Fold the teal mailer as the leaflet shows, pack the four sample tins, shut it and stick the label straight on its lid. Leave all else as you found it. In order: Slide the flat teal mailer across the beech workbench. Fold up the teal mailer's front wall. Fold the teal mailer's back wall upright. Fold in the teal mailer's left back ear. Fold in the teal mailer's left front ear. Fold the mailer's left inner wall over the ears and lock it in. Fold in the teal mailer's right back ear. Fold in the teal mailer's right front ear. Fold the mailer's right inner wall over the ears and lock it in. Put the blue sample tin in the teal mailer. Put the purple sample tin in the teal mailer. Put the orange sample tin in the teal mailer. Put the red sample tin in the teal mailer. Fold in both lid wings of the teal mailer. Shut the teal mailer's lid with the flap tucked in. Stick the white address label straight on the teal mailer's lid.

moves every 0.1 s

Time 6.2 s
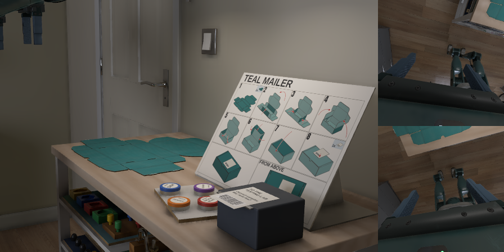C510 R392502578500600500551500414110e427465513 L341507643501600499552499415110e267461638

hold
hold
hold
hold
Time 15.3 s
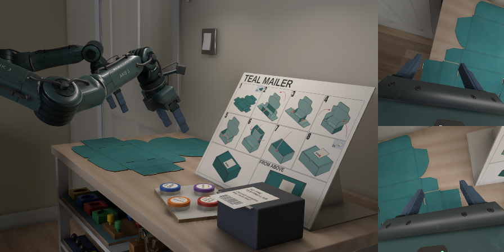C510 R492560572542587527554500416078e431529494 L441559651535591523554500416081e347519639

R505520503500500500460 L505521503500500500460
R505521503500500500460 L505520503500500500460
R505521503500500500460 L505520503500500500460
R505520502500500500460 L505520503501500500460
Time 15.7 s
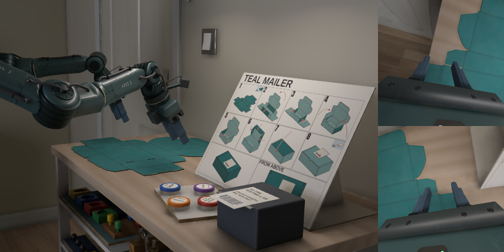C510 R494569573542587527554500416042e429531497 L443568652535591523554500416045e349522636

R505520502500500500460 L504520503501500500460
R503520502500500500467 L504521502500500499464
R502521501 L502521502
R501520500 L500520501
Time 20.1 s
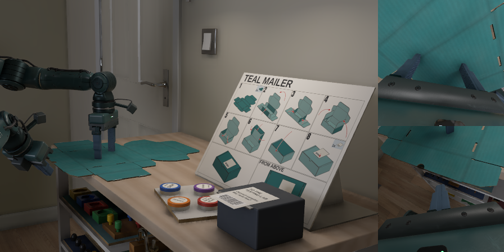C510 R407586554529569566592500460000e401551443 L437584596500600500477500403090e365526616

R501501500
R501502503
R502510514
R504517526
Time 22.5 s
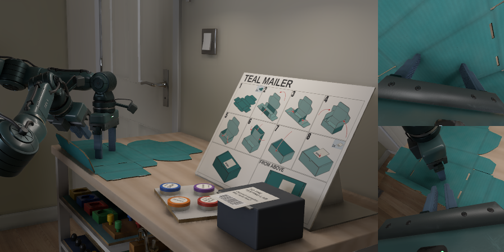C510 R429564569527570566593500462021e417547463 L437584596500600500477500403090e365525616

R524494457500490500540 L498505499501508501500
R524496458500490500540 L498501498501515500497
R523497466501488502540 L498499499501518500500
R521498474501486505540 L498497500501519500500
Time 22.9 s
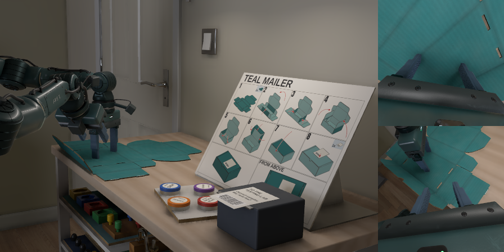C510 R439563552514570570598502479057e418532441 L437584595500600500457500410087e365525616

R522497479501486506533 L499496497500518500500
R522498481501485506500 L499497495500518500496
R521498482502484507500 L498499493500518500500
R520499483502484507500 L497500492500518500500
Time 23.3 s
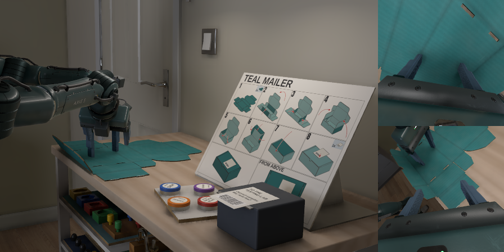C510 R449562544490568572599513501085e419525437 L436583593500600500434500425083e365524617

R518501487501484507500 L497500492500518500500
R516502493502484507500 L497501493500518500497
R513505500502485509500 L497501493500517500500
R509507505502486511500 L496500492500516500500
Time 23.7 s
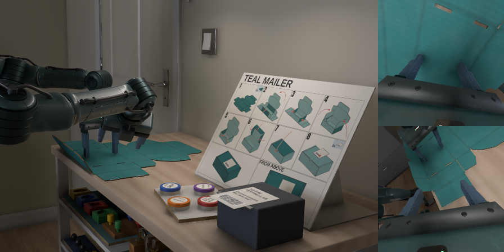C510 R455563542465563569593525525085e424528446 L435583589500600500416500445080e365525617

R507509510502487511500 L490501490500510500500
R506510513502487511500 L483501489
R506511514501487511500 L481501488
R505510513501489510500 L481501487500499500500e493503508
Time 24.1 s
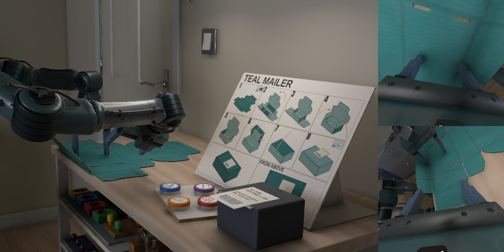C510 R458567547441553561581540544085e430531466 L428583584501600500413501450080e362527619

R503507507500493506500 L480502487500498501500
R501503502500498502500 L479502487
L479502488
L482502489500499500500
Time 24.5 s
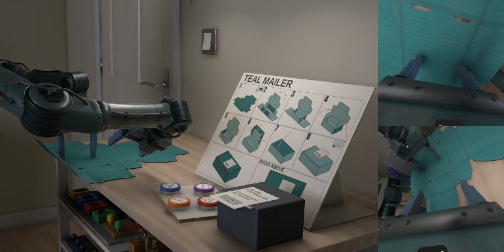C510 R458568549437550559578542547085e431531474 L420583579500600500414500449080e359529622

L493502496
L504502502501500499500
L506501503504500494500
L502500501507500488500
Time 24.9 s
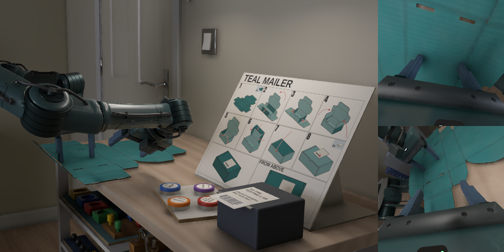C510 R458568549437551559578542547085e431531474 L420584579506600504414508449080e358529623

L499500500508500485500
L499500500508500485500
L499501500509500485500
L500501500509500485500
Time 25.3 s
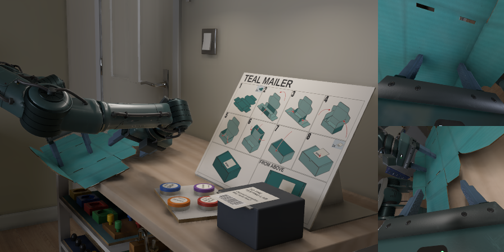C510 R458568549437551559578542546085e431531474 L419583578529594518419534452080e354530626

L500502500508500486500
L500502500508500487500
L500503500505500492500
hold
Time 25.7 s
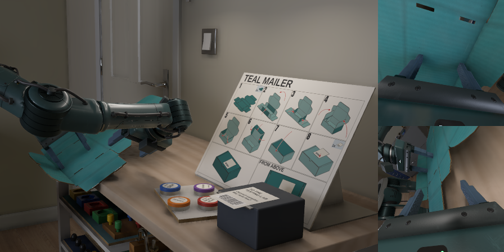C510 R458568549437551559578542546085e431531474 L419582578544586526426551456080e353532626

hold
R493506513
R486512526
R482513532500501500500
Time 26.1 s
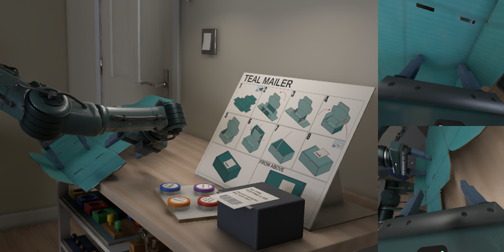C510 R454571556437551559578542546085e430533477 L419582578543586526426551456080e353532626

R483511531
R482508531
R483505530
R490502519
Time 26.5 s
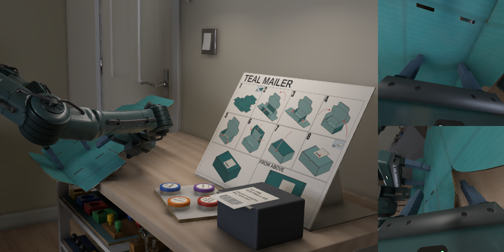C510 R446574569438551560578542546085e428537482 L419583578543586526426550456080e353532626

R497501506
hold
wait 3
R501501500
hold
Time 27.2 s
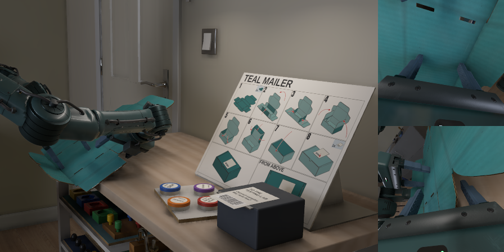C510 R446574569438551560578542546085e428537483 L419583578543586526426550456080e353532626

R501500500
hold
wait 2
L501505501497500506500
L502507501494500512500
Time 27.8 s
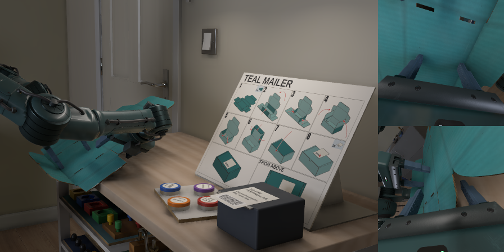C510 R446574569438551560578542546085e428537483 L419583578541588524424547455080e353532626

L502507501492500515500
L502507501492500515500
L502507501492500514500
L502507501492500514500
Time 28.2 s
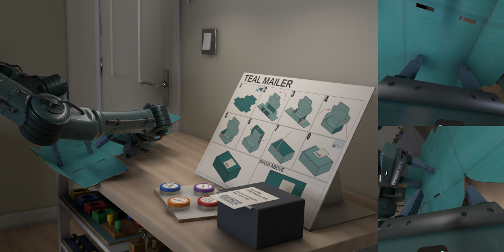C510 R446574569438551560578542546086e428537483 L419583578521597513417525450080e355530625

L502507501492500515500
R501499500500500500500 L502508501492500515500
L501509501493500514500
L501509500493500512500
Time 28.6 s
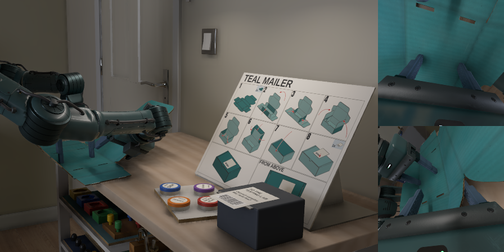C510 R446575569438551559578543545086e428537483 L420584579502600502414503449079e358529622

L500508500
hold
hold
R501498504503499497484e501498498
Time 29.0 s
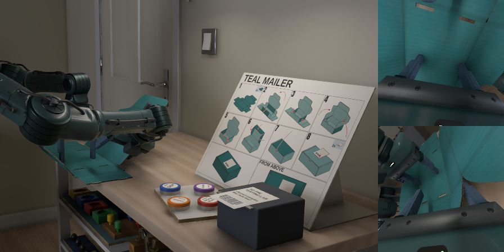C510 R446575569438551559578543545086e428537483 L420584579498600499414498448079e359529621

R500497506504499495469e501498497 Le502499499
R498498507505499493500
R497500506506499492468 L498508499498501503500
R496502504506500492500
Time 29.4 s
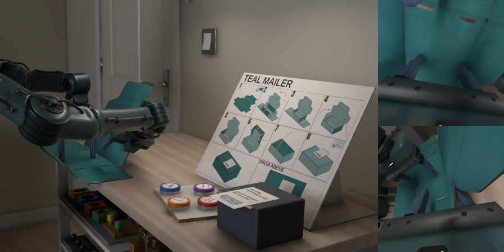C510 R446574571443553563582532548054e428537481 L420584579498600500414498448080e359528622

R496503503507500491471
R497504503507499490500
R499505502506499490476
R499505502506500491500
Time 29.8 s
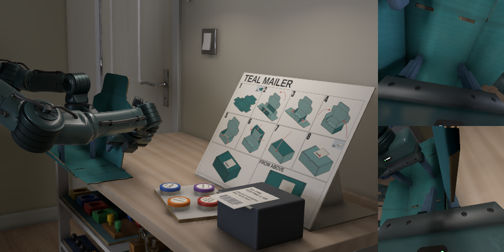C510 R446574572450553568585515550018e426539477 L420584579498600499414498448080e359528622

R498505502506500491482
R498505501505499492500
R498505501503499494500
hold
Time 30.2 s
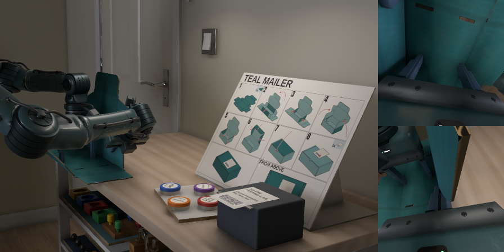C510 R446574572456553573586501551002e424541473 L420584579498600500414498448080e359528622

hold
hold
R500504502 L491494496496494500460
L483482494493487497460
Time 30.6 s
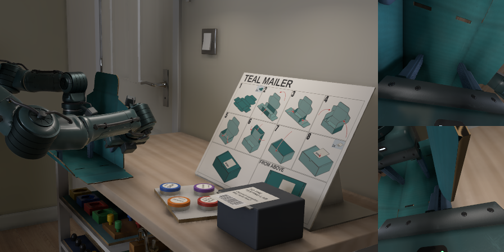C510 R446574573456553572586501551002e424541473 L418582578500600496418498443075e358529623

R499503500 L484477504492484495460
R500502500 L488480516492483494460
R507502503 L491486527492483494460
R514502507 L493490534493484493460
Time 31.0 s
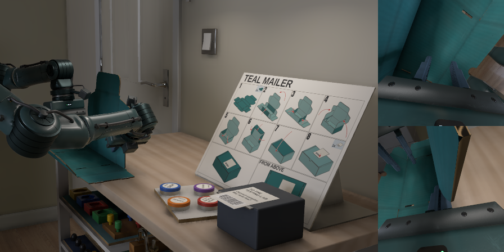C510 R448574574456553572586501551002e425541475 L413574586513598487435498424039e346530634

R517502509 L494491537493484493460
R518502509 L494491537493484493466
R518502508 L494491537493484493500
R517502508 L494491537493484494500
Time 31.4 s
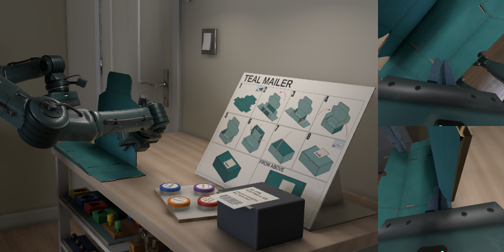C510 R455574578456553572586501552002e427538483 L410570602527594482455496411003e329530643

R511502506 L497493540493487494500
L500496544493491494500
L504499548492496495500
L509501550491500496500
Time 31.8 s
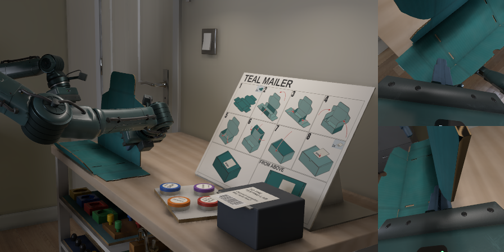C510 R457574579456553572586501551002e427537487 L410568622537589474465488407000e316529648

L517503549491502496500
L525504544491504496500
L533504532492506497500
L539505521493507498500
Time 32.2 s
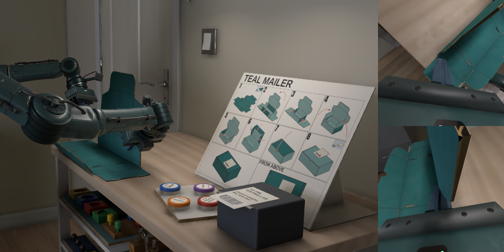C510 R457574579456553573586501551002e427537487 L421570640539583460458478412000e324528646

L531504511495506499500
L515502504498503499500
hold
hold
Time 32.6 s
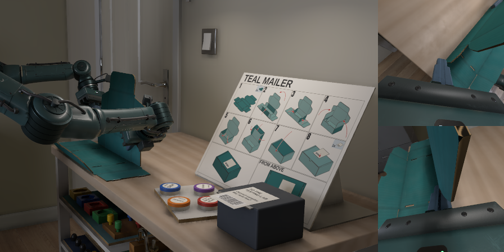C510 R457574579456553573586501551002e427537487 L427571642539581455454475415000e334527642

hold
hold
L512504482
L520508467
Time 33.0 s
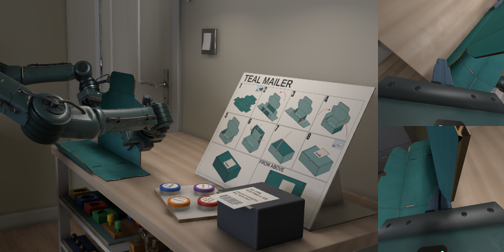C510 R457574579456553573586501551002e427537487 L430572636539581456454475415000e336528642

L506509472e499506497
L484509486
R500502499500500499500 L476506490502497500500
L479503485503493500500
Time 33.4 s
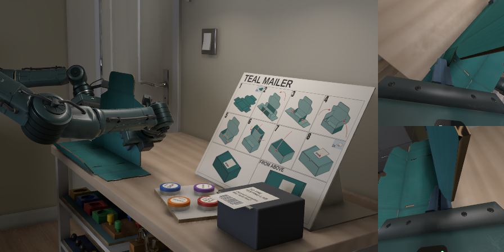C510 R457574579456553572585500552002e427537487 L425574629540582459457477413000e330531642

L485501481505490501500
L491501480506487501500
L497500479507485502500
R501502500 L500501479507485503500
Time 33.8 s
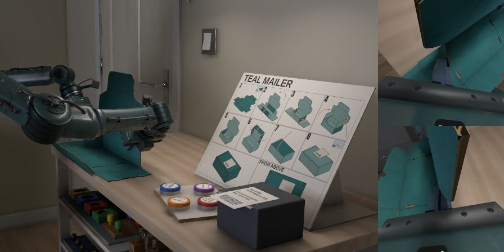C510 R457574579456553572585500552002e427537487 L422575620545586476476486404000e323533644

L505501480506485503500
L510500482506484503500
L514500485506484504500
L518500488505485505500
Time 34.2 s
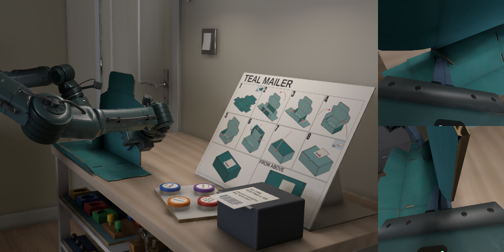C510 R457574579456553572586501552002e427537487 L427575613543590495500495400000e330534641

L520500492504485505500
L520500495504485505500
L513500498502491503500
L501499499501496501500
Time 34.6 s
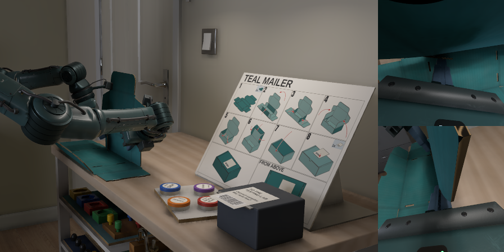C510 R457574579456553573586501551002e427537486 L433575611538592506517499401000e342533634

L480499501501493498500
L462498501501489496500e470506515
L453495508501487497500e462503520
L451493516501488499500
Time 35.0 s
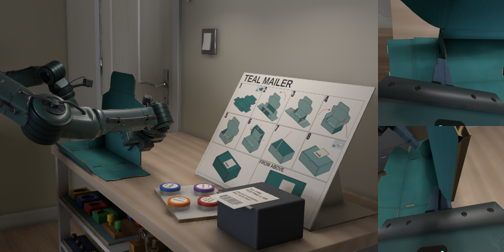C510 R457574579457553573586500551002e427537486 L417573613540591514533500406000e332535639

L449493520500489500500
L448493519500489500500
L447500511500488501500
L449509499499489501500
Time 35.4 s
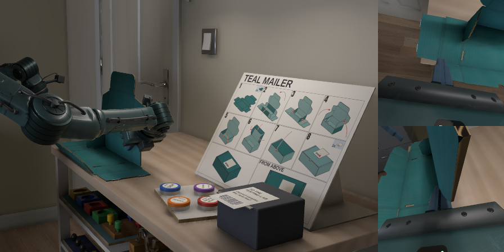C510 R457574579456553573586500551002e427537486 L394571619537591521549500413000e313534646

L461516484499494501500
L478518475500498500500
L502516479
L521512489
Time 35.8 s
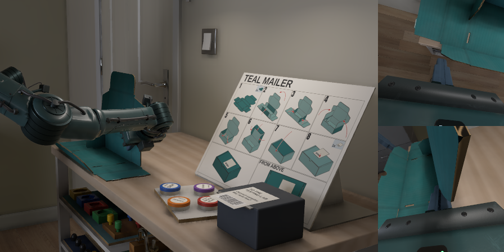C510 R457574579457553573586500551002e427537486 L389578610536590522552500414000e308538644

L528507502499500501500e523503495
L527502511498500501500
L526499513495500502500
L527503511491501505500
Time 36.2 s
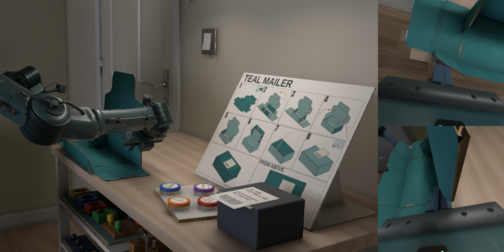C510 R458574578458553574587499550002e427538486 L400577614535592517552496414000e316538643

L530505506489501505500
L529506500489500505500
L528500490490501504500
L523497483490501504500
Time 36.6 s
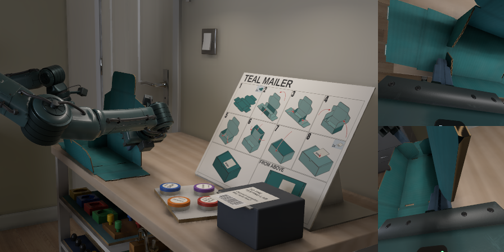C510 R457574579457553573586500551002e427538486 L412579612528596501551486415000e326538640

L515498477490501504500
L508499473490502504500
L501499472490502504500
L495499474491502503500
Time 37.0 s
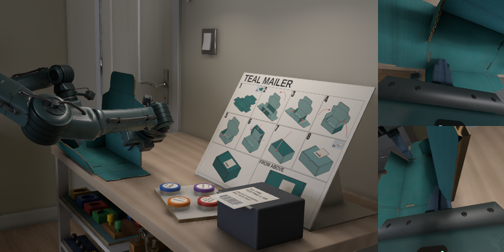C510 R457574579457553573586500551002e428537486 L415578601522597486550476417000e334540635

L495500484495501502500
L498500494
hold
hold
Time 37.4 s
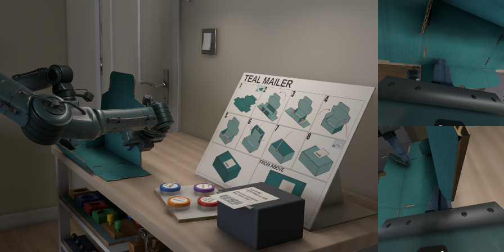C510 R457574579456553573586500551002e428537486 L414578598521596483550475417000e334541634

L504496515503498494500
L507491529506496488500
L504489534508495485500
L498489532508495485500e470494516
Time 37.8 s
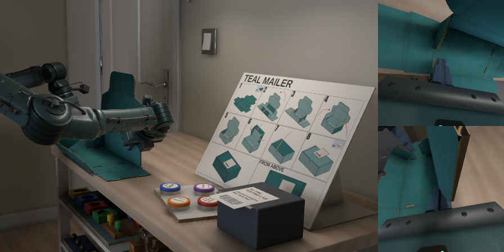C510 R457574579456553573586500551002e428537486 L415574609538592494550474418000e327540638

L487490528508495485500
L478491524508496485500
L473491521508496485500
L471493519508495486500
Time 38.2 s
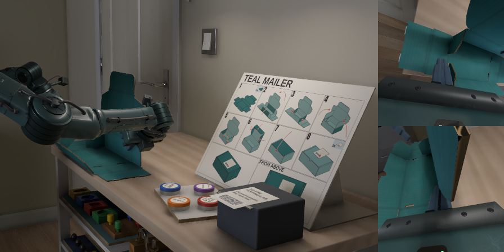C510 R457574579456553573586500551002e427537487 L405570620557582508550473418000e308537644

R500499499502500501500 L468498514507495486500
R501496498505500502500 L467503510507495485500
R501493498506500503500 L468507508508495485500
R501493498506500503500 L472511507508495485500
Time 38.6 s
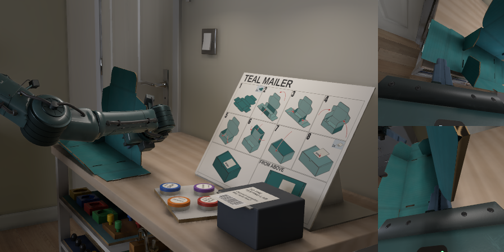C510 R457572578454547576586500551002e427538486 L391572624573565522550471418000e285533644

R501494498506500503500 L483521507508495485500
R501494499505500503500 L492527507507496486500
R501496500 L497519504505497492500
R501498500502500500500 L499507502
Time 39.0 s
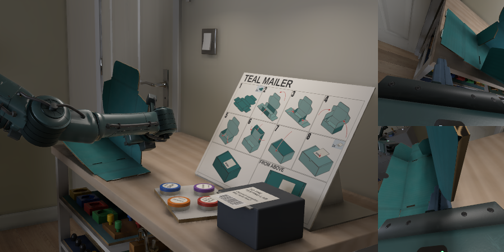C510 R458570577453542578586501552002e427538486 L387580626580551531550471418000e275537638

hold
L500500500500500500500
hold
L502500501500500499500
L511500507497499493500
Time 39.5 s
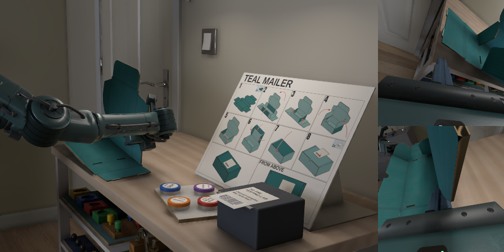C510 R458570577453541578586500552002e427538486 L387580626581551531550471418000e275538637

L519500512495497487500e502513491
L520499513494495484500e502518486
L518494511493495484500e501521482
R499503501499500499500e502498498 L513485508493495484500e498519482
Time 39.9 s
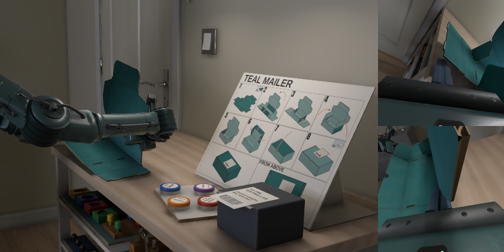C510 R458570577453541578586500552002e427538486 L395580631588535532546453425000e276545631

R499506502496500498500 L508476504493494485512e496516482
R498507502495500497500 L505472499493494485500e497517479
R498507502495500496500 L505474496493493485530e499520475
R499507502494500496500 L506480492493492485500e503524468
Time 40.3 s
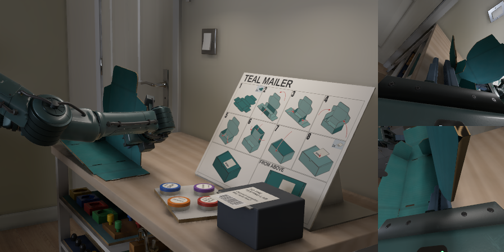C510 R457573578455547576586501551002e427538486 L398569632591518538540436435018e275553622

R499507502494500496500 L508485489493492485530e507527462
R499505501496500497500 L509490486492492486500e510529455
L509496482491492487528e513527452
L511500479490495489500e514520458
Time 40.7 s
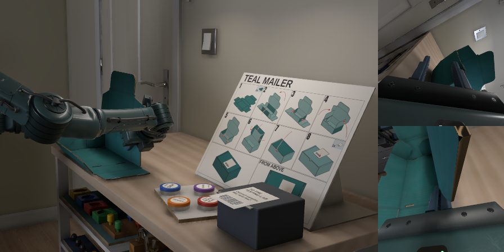C510 R457574579456552573586501551002e428537486 L402565626588504548532421448054e279565604

L513503477489498492514e514514468
R501502500500500499500 L514504475492500496500e514510476
L514503474e514508481
L514504476e514506484
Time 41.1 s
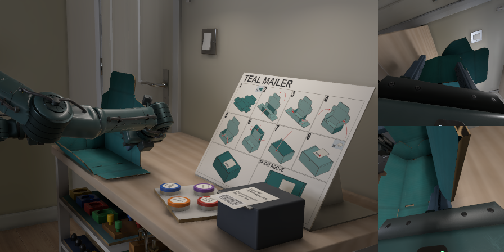C510 R457574579456553573586501551002e428537486 L408566615587502549526413458068e286570592

L516504481500500500500e516505487
L521503495e521504496
L525501508500500500497e525503505
L526500514
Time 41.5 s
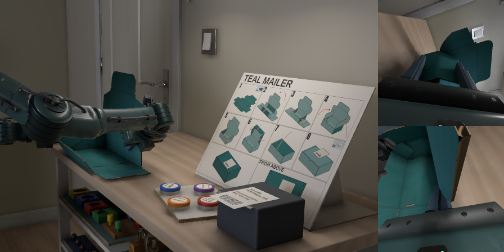C510 R458574578457553573586500550002e428536486 L417566612587502549526413458066e294571590

L524500514501500501495
L518501508507500505500
L511503502513500508500
L507504498514502510500
